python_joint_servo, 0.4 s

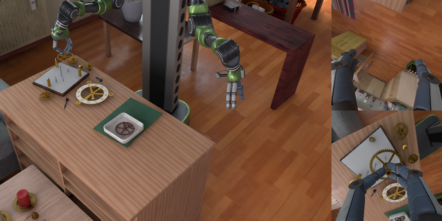R joints 6 -3 111 -15 -74 -155, 484 -287 951, -5 3 -100, -86 51 6, 2, tips 0 -10 144, 12 8 146, -12 9 146. L joints 41 35 74 -29 -110 -44, 532 684 1058, 33 34 -88, -94 6 -33, 126, tips 0 75 145, 12 -74 147, -12 -74 147. Torso joints 746. Base. Camera 1761 931 2073, -67 -32 -67, -46 89 4
right.servo_j([0.100, -0.059, 1.935, -0.268, -1.289, -2.712])
right.gripper.move(0.002)
right.move_thumb(0.000, -0.010, 0.144)
right.move_index(0.012, 0.008, 0.146)
right.move_middle(-0.012, 0.009, 0.146)
left.servo_j([0.714, 0.614, 1.283, -0.509, -1.922, -0.763])
left.gripper.move(0.126)
left.move_thumb(0.000, 0.075, 0.145)
left.move_index(0.012, -0.074, 0.147)
left.move_middle(-0.012, -0.074, 0.147)
torso.move(0.746)
base.move(0.000, 0.000, 0.000)

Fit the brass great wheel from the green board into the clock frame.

right.servo_j([0.093, -0.062, 1.855, -0.279, -1.211, -2.681])
right.gripper.move(0.000)
right.move_thumb(0.000, -0.007, 0.144)
right.move_index(0.012, 0.006, 0.145)
right.move_middle(-0.012, 0.004, 0.144)
left.servo_j([0.714, 0.614, 1.284, -0.509, -1.923, -0.763])
